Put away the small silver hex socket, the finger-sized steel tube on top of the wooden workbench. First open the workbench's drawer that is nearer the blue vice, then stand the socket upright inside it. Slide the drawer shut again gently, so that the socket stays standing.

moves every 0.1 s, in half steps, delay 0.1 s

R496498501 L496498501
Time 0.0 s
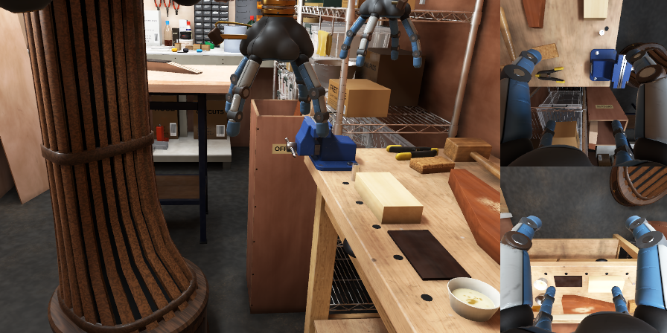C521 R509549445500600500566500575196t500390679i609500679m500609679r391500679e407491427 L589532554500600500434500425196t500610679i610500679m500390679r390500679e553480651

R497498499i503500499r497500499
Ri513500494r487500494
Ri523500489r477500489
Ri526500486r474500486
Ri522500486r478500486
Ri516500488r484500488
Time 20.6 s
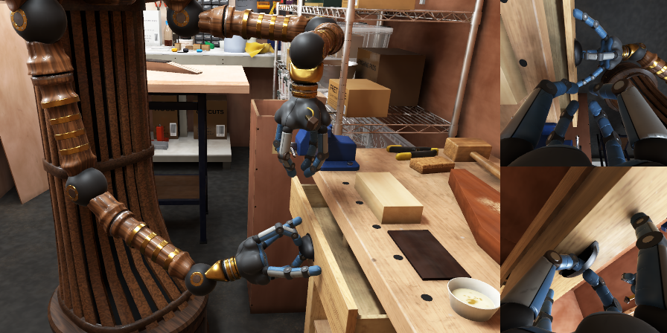C521 R536639480593464506464407498000t500495665i617501677m500511656r384501677e389621520 L530593494500600500434500425035t500527679i527500679m500473679r473500679e554519596

R571500504
R561500504
R554500504
R544500504
R536500502
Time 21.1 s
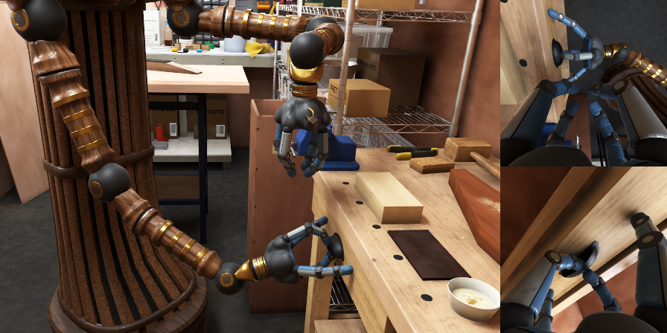C521 R555639481593464506464407498000t500495665i617501677m500511656r384501677e406615515 L530593495500600500434500425035t500527679i527500679m500473679r473500679e554519596

R528500502
R524500500
R520500501e529486500
R517500500e528488502
R513500501
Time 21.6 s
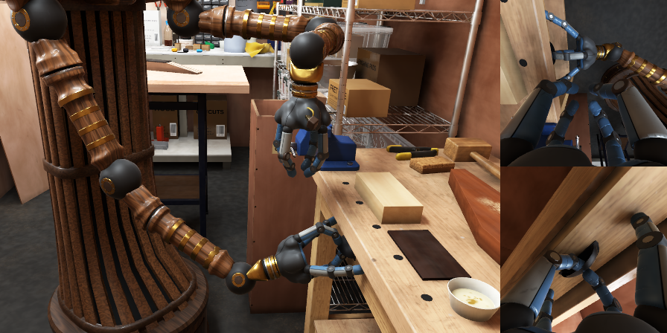C521 R562639482593465506465406498000t500495665i617501677m500511656r384501677e413611514 L530593495500600500434500425035t500527679i527500679m500473679r473500679e554519596

R510500500
R508500502
R506500501
hold
hold
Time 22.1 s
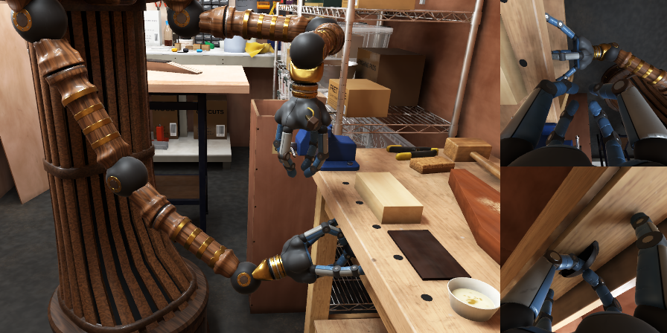C521 R565639482593465506465406498000t500495665i617501677m500511656r384501677e417610514 L530593494500600500434500425035t500527679i527500679m500473679r473500679e554519596

R503500501
hold
Rt500513489m500489494
R502500499t500505496m500496498
R500500500t500499500i500501500m500500501r500499500
R500502500t500499500i501500500m500501500r500499500
R499502498t500498499i500499500m500502500r499500500
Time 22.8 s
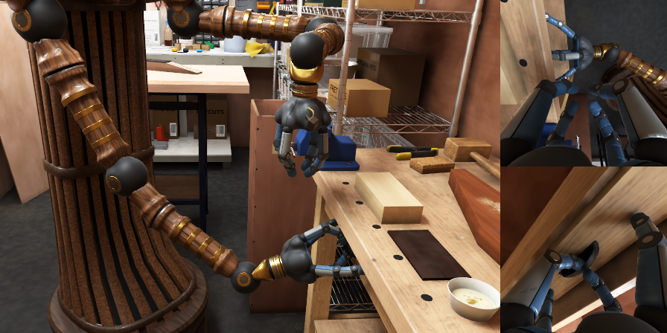C521 R565639482593465506465406498000t500493666i617501677m500512656r384501677e417610514 L530593495500600500434500425035t500527679i527500679m500473679r473500679e554519596

R497500499t500498499i500499500m500502500r500499500
Rt500493498i504499498m500506501r495500497
R496500501t500479500i513499492m499516504r489499494
Rt500475496i521499486m499526511r478499487
R496496501t500480496i522499485m499529513r482499489
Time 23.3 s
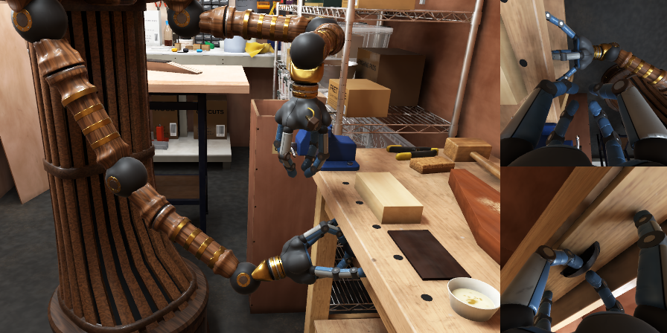C521 R565640482594466506466406498023t500479665i625501673m500521658r376500673e417610514 L531593495500600500434500425035t500527679i527500679m500473679r473500679e554519596

R493494500t500493498i516500488m500526513r484500488
R490494500t500501500m500514507r490500492
R482496498t500503501i504500496m500504502
R471494496i503500498m500501501r496500497
R457494494r499500499
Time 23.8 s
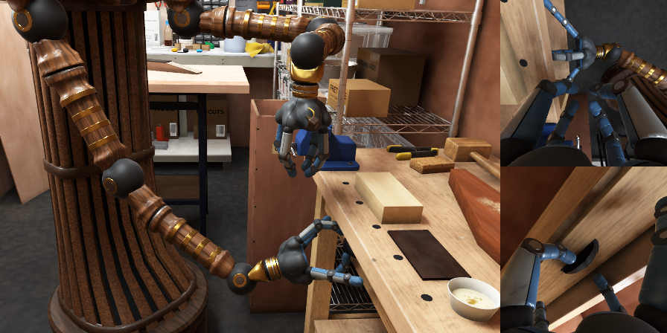C521 R562640481594465506465406498054t500468663i644500658m500542669r355500658e414611515 L531593495500600500434500425035t500527679i527500679m500473679r473500679e554519596

R441500492t500500501m500496499
R430502490t500500501m500493495
R424502489t500500499m500492494r498500498
R424500489t500500499m500493494
R432498489m500494497
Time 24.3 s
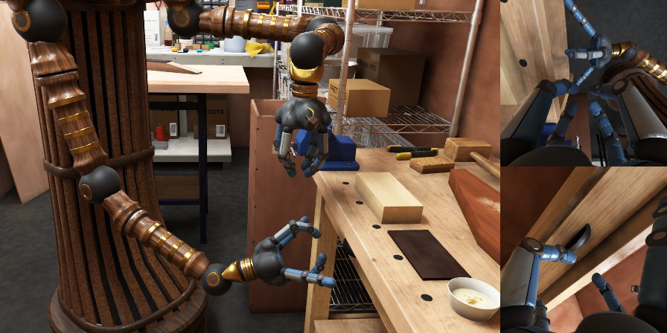C521 R545640479594466506466406498048t500469663i646500657m500536665r356500659e397619519 L530593495500600500434500425035t500527679i527500679m500473679r473500679e554519596

R445500492
R462500495
R476498497t500500501
R489498498
hold
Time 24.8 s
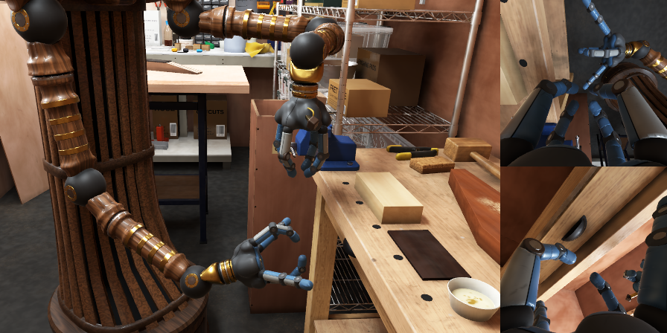C521 R534640477594466506466406498043t500468663i646500658m500531663r356500659e385622522 L530593494500600500434500425035t500527679i527500679m500473679r473500679e554519596

R498498501
Rt500500499
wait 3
R500498500
hold
R498498501
hold
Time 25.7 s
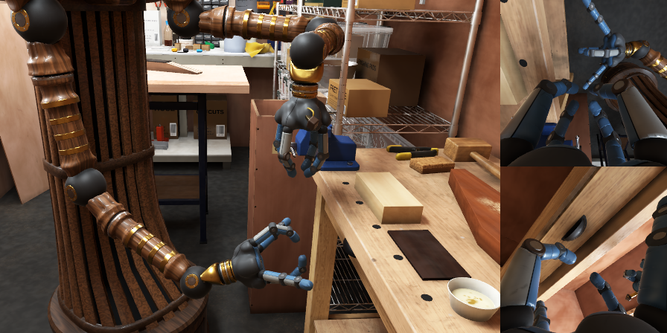C521 R534640477594465506466406498043t500468663i646500658m500531663r356500659e386621522 L530593495500600500434500425035t500527679i527500679m500473679r473500679e554519596

hold
hold
hold
hold
hold
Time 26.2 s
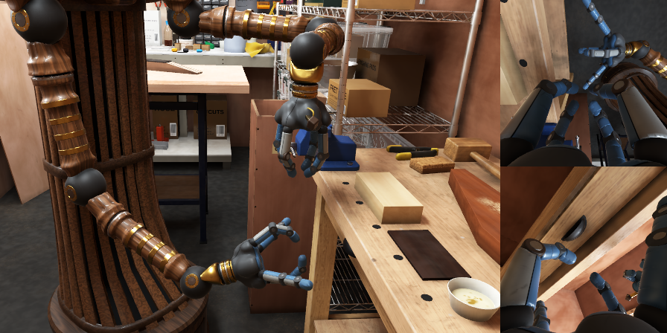C521 R534640477594465506466406498043t500468663i646500658m500531663r356500659e386622522 L530593495500600500434500425035t500527679i527500679m500473679r473500679e554519596

hold
hold
hold
hold
hold
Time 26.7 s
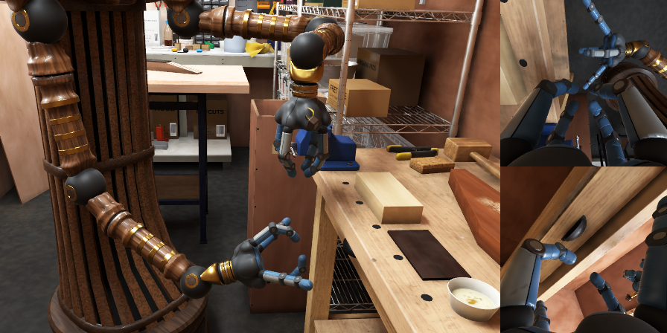C521 R534640477594465506466406498043t500468663i646500658m500531663r356500659e386622522 L530593495500600500434500425035t500527679i527500679m500473679r473500679e554519596

done
